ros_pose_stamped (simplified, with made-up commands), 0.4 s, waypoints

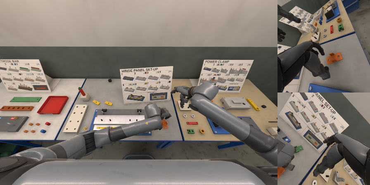R 481 -264 190, 0 -1 -100, 97 26 -1, 96, tips 17 -13 122, 29 106 123, 6 107 125, -18 107 121. L 389 -170 58, 0 2 -100, -45 89 2, 26, tips 17 -16 114, 26 -74 110, 6 -44 73, -13 -40 65. Base. Head 0 52. Camera 125 0 714, 61 0 -79, 0 -100 0
right_pose: {position: {x: 0.4809, y: -0.2644, z: 0.1900}, orientation: {x: 0.609, y: 0.793, z: -0.004, w: 0.001}}
right_gripper: {position: 0.0960}
right_thumb: {thumb_x: 0.0169, thumb_y: -0.0127, thumb_z: 0.1219}
right_index: {index_x: 0.0291, index_y: 0.1060, index_z: 0.1235}
right_middle: {middle_x: 0.0056, middle_y: 0.1070, middle_z: 0.1246}
right_ring: {ring_x: -0.0180, ring_y: 0.1069, ring_z: 0.1210}
left_pose: {position: {x: 0.3887, y: -0.1704, z: 0.0583}, orientation: {x: 0.230, y: -0.973, z: -0.009, w: 0.000}}
left_gripper: {position: 0.0260}
left_thumb: {thumb_x: 0.0171, thumb_y: -0.0163, thumb_z: 0.1141}
left_index: {index_x: 0.0264, index_y: -0.0735, index_z: 0.1102}
left_middle: {middle_x: 0.0056, middle_y: -0.0442, middle_z: 0.0732}
left_ring: {ring_x: -0.0131, ring_y: -0.0404, ring_z: 0.0654}
base: {forward: 0.0000, left: 0.0000, turn_left: 0.000}
head: {pan: 0.000, tilt: 0.909}

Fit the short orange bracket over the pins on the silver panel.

right_pose: {position: {x: 0.4807, y: -0.2642, z: 0.1902}, orientation: {x: 0.608, y: 0.794, z: -0.004, w: 0.001}}
right_thumb: {thumb_x: 0.0168, thumb_y: -0.0126, thumb_z: 0.1220}
right_index: {index_x: 0.0291, index_y: 0.1059, index_z: 0.1235}
right_middle: {middle_x: 0.0056, middle_y: 0.1069, middle_z: 0.1246}
right_ring: {ring_x: -0.0180, ring_y: 0.1068, ring_z: 0.1211}
left_pose: {position: {x: 0.3895, y: -0.1833, z: 0.0514}, orientation: {x: 0.205, y: -0.979, z: -0.004, w: 0.002}}
left_gripper: {position: 0.0331}
left_thumb: {thumb_x: 0.0171, thumb_y: -0.0125, thumb_z: 0.1108}
left_index: {index_x: 0.0267, index_y: -0.0793, index_z: 0.1119}
left_middle: {middle_x: 0.0056, middle_y: -0.0436, middle_z: 0.0748}
left_ring: {ring_x: -0.0131, ring_y: -0.0400, ring_z: 0.0672}
base: {forward: 0.0001, left: 0.0000, turn_left: 0.000}
